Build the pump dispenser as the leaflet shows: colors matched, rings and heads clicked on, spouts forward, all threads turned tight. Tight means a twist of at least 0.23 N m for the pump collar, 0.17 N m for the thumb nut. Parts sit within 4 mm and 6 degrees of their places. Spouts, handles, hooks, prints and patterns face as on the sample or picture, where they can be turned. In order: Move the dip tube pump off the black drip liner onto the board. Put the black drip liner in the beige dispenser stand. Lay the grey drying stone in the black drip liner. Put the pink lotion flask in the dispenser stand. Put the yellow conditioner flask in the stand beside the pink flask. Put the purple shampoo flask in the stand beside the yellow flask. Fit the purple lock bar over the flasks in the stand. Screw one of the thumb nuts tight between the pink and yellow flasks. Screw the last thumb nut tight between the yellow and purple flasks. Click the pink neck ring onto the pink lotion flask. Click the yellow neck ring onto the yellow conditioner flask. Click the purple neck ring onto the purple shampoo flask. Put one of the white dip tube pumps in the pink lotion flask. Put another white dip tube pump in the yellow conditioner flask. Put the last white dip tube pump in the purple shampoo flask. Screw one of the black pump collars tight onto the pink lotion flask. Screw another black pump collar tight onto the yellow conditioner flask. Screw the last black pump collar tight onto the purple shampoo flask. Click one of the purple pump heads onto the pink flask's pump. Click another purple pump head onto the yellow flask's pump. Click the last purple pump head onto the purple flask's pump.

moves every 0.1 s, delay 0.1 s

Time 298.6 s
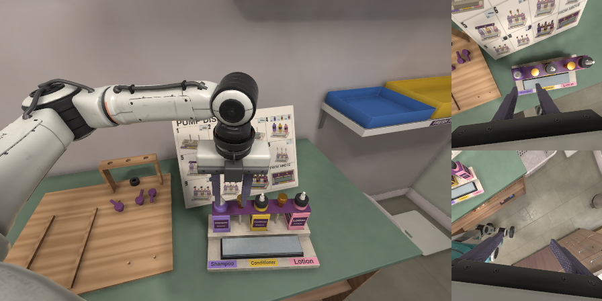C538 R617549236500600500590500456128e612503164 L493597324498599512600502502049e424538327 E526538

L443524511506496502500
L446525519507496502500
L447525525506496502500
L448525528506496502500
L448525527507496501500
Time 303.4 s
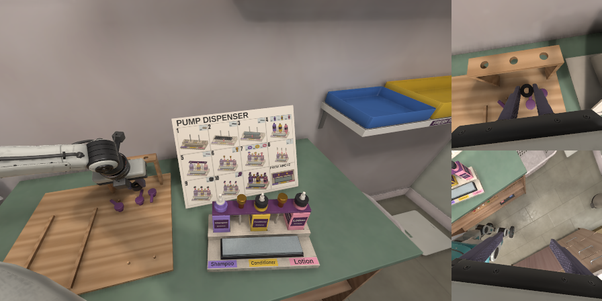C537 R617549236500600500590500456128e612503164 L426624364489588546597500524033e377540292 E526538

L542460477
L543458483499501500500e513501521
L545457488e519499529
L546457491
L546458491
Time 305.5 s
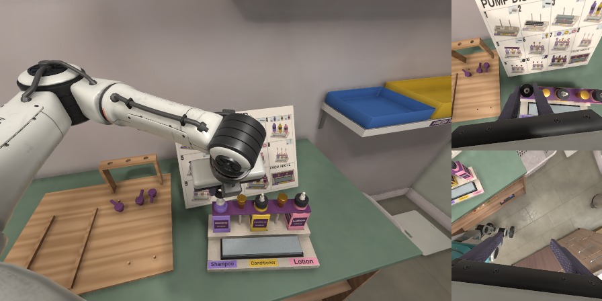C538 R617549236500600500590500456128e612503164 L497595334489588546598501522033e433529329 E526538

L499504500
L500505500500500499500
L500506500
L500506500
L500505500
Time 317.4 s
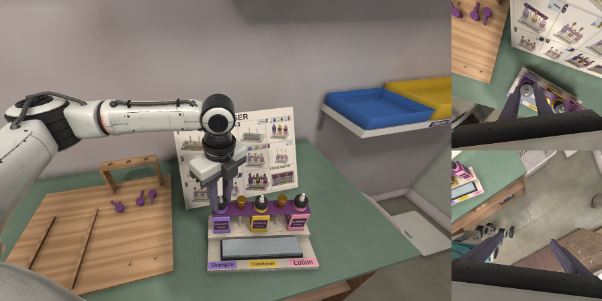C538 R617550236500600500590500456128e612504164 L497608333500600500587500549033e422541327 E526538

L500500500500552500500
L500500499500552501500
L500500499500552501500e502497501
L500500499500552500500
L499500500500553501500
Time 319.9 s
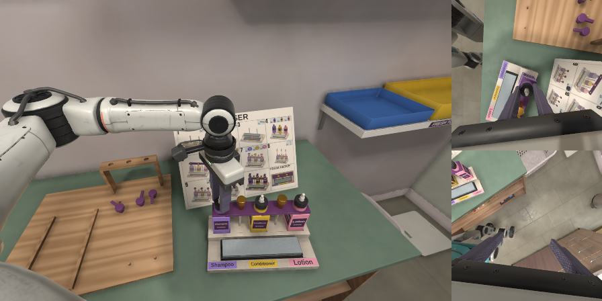C538 R617550236500600500590500456128e612504164 L497609333500600500471500596033e422540327 E526538

hold
hold
hold
L500500500500499500510
L500500500500495500506
L500500500500477500500
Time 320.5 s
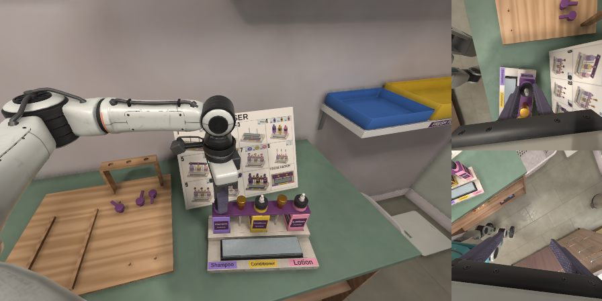C538 R617550236500600500590500456128e612504164 L497609333500600500467500594043e422540327 E526538

L500500500500458500500e499498500
L500500500500449500500
L500500500500447500500
L500500500500447500500
L500500500500448500500
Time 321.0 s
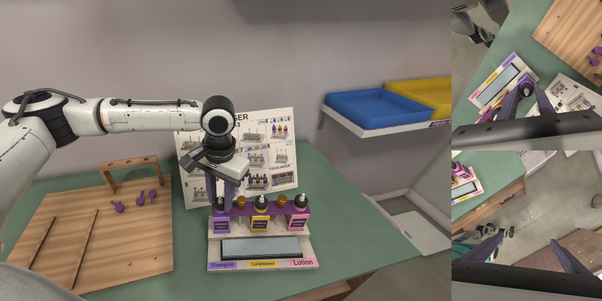C538 R617550236500600500590500456128e612504164 L497609333500600500407500537039e422540327 E526538

L500500500500448500500e499498500
L500500500500447500500
L500500500501447500500
L500500500500448500500
L500500500500448500500
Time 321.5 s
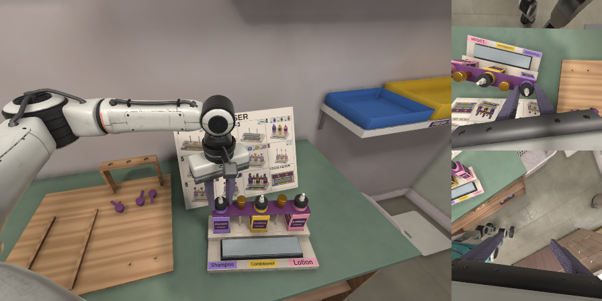C538 R617550236500600500590500456128e612504164 L497609333500600500417500444039e422541327 E526538

L500500500500447500500e499498500
L501500500500447500500
L500500500500448500500
L500501500500448500500
L500500500500447500500
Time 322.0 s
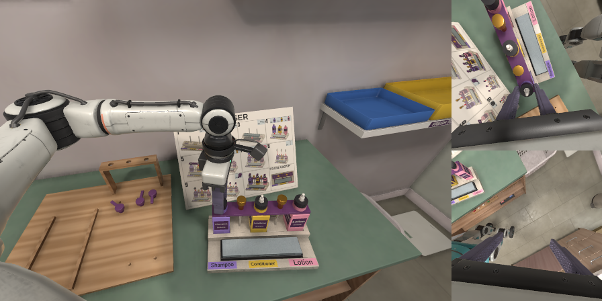C538 R617550236500600500590500456128e612504164 L497609333500600500511500401039e422541327 E526538

L500500500500447500500e499499500
L500500500500448500500
L500500500500448500500
L500500500500447500500
L500500500500447500500e499499500
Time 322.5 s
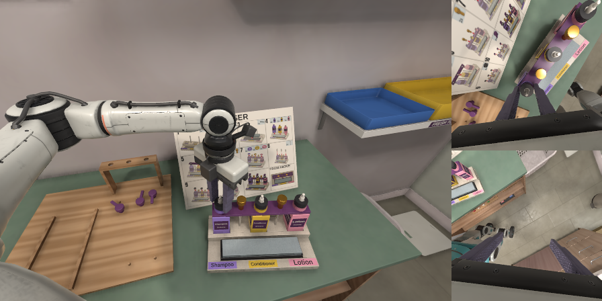C538 R617550236500600500590500456128e612504164 L497609333500600500589500455039e422542327 E526538

L500500500500448499500
L500500500500448499500
L500500500500447500500
L500500500500447500500e500500500
L500500500500448500500
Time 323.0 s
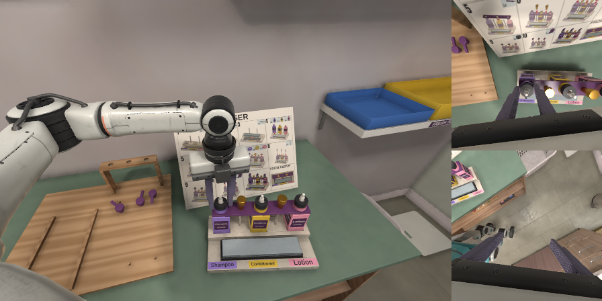C538 R617551236500600500590500456128e612504164 L497609333500600500587500549039e422543327 E526538

L500500500500448500500
L500500500500451500500e499501500
L500500500500469499500
hold
hold
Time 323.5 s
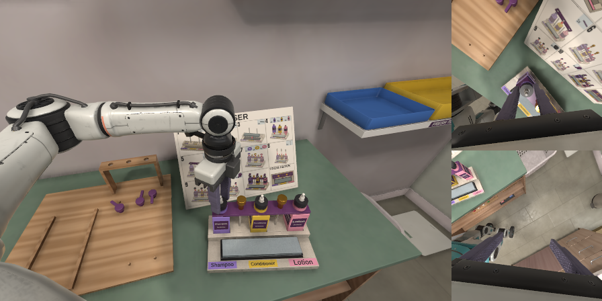C538 R617550236500600500590500456128e612504164 L497609333500600500547500588039e422543327 E526538

L500500500500500500500
hold
hold
L500500500500500500479
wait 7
L500500500500512500500
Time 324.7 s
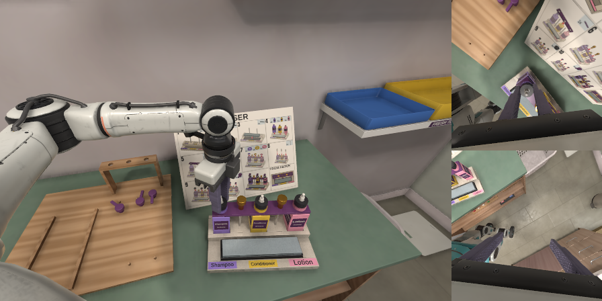C538 R617550236500600500590500456128e612504164 L497609333500600500547500588033e422543327 E526538

L500500500500525500500
L500500500500539501500
L500500500500549501500e502495501
L500500500500554500500
L500500500500555501500
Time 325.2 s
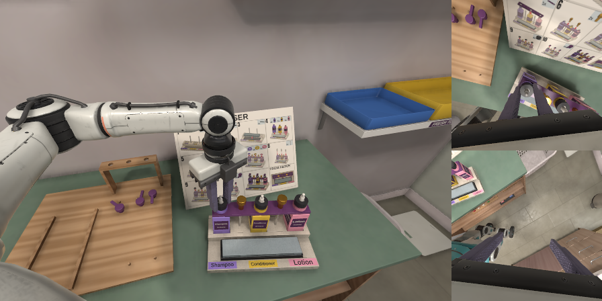C538 R617550236500600500590500456128e612504164 L497609333500600500594500535033e422542327 E526538

L500500500500489500500
hold
hold
hold
hold
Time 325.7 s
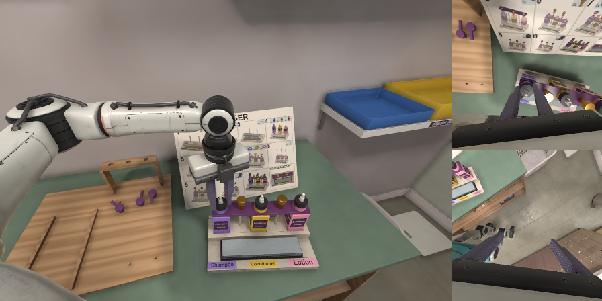C538 R617550236500600500590500456128e612504164 L497609333500600500591500542033e422543327 E526538

L500500500500509500500
L500500500500519500500e498495500
L500500500500523500500
L500500500500521500500
L500500500500518500500
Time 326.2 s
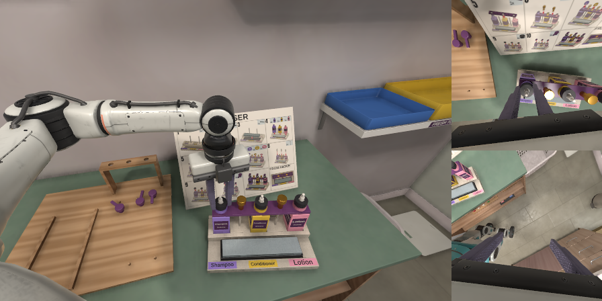C538 R617550236500600500590500456128e612504164 L497609333500600500598500521033e422541327 E526538

L500500499500514500500
hold
L500500499500507500500
hold
L500500499
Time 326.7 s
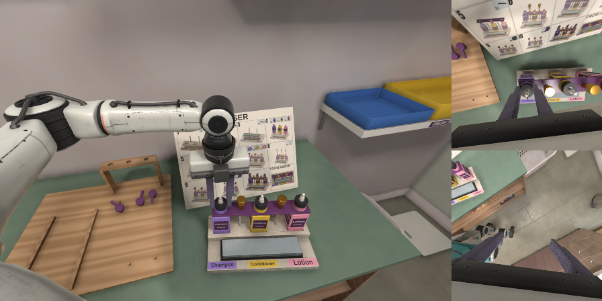C538 R617550236500600500590500456128e612504164 L497609334500600500599500512033e422542327 E526538

L500500499500505500510
L500500499500504500509
hold
hold
L500498500
L500490500
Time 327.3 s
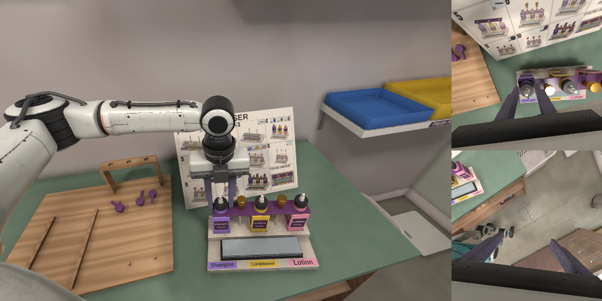C538 R617550236500600500590500456128e612504164 L497609333500600500600500509042e422541327 E526538

L500482501500501500500
L499478502500501500500
L497479505500503500500
L489484515500507500500
L481491525500512500500
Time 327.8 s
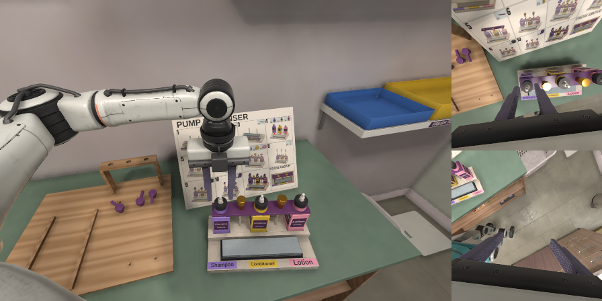C537 R617550236500600500590500456128e612504164 L495599336500600500600500503042e420538326 E526538

L470497534500518500500
L461501538500524500500
L455505536500528500500
L452507531501530500500e472498487
L451509526501532501500
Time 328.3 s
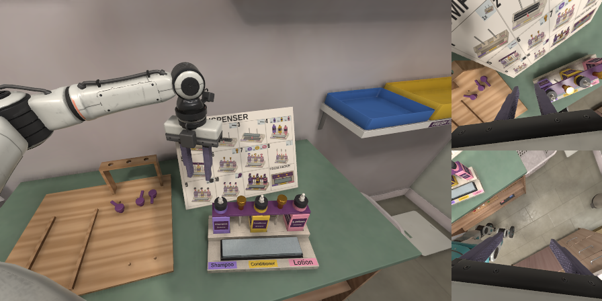C538 R617550236500600500590500456128e612504164 L476599353501600499594499465042e407538321 E526538

L451509522501532501500
L451511517500532500500
L450512513501533500500
L450513508501533501500
L450514504501532501500
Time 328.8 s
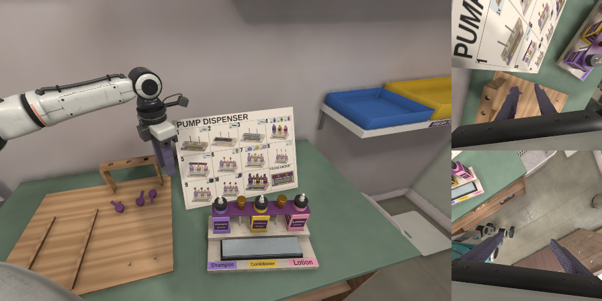C538 R617550236500600500590500456128e612504164 L447606363501600500552499415042e393539311 E526538

L449516498500532501500
L448518493500532500500
L450521486500531500500
L453524480500530500500
L460528476501527501500
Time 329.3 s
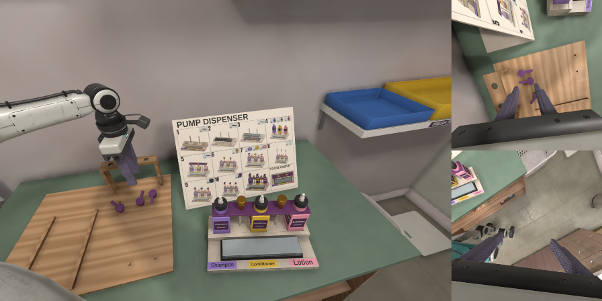C538 R617550236500600500590500456128e612504164 L422615359501600500502500400042e379539296 E526538

L469531475501523501500
L482529481500517500500
L492523490500510500500
L498513496500505500500
L500505499
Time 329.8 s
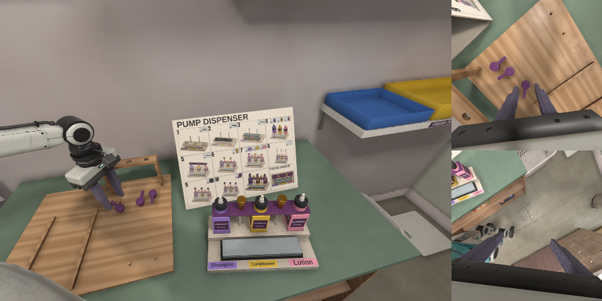C538 R617550236500600500590500456128e612504164 L410629350500600500470500405042e374538288 E526538

hold
hold
L500505501
L500511502
L501516503
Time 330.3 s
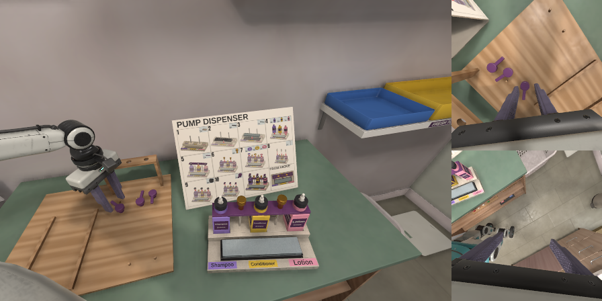C538 R617550236500600500590500456128e612504164 L410632350500600500469500405042e375538289 E526538

L501517503
L501515503
L500512502
L500507501
hold
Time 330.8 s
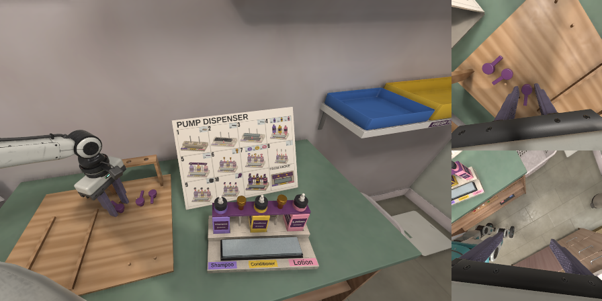C538 R617550236500600500590500456128e612504164 L411639351500600500470500405042e377540292 E526538

hold
L500499500500500500470
hold
hold
L500500500
hold
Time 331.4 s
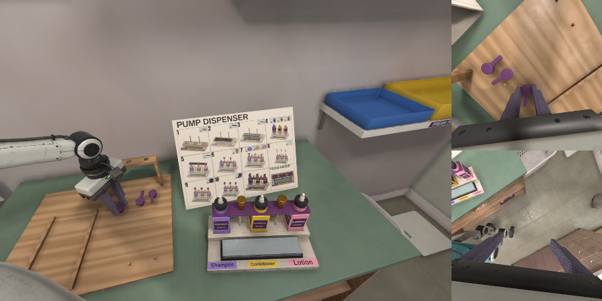C538 R617550236500600500590500456128e612504164 L411639351500600500470500405026e377540292 E526538

hold
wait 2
L500490500500499500500
L502478501500497500500
L508465506500493500500
L515458512499488500500
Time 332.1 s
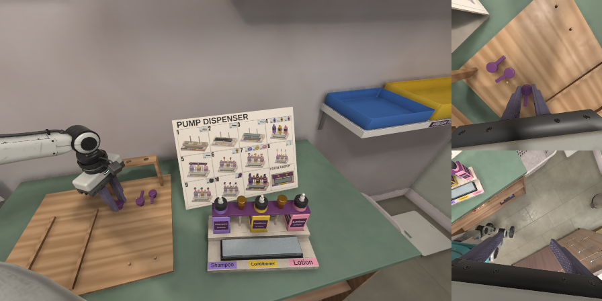C537 R617550236500600500590500456128e612504164 L412630352500600501475501403026e376539291 E526538

L529459518499484500500
L541464521500481501500
L550471519500479501500e523501533
L554477516500477500500e527498534
L557481513500476500500
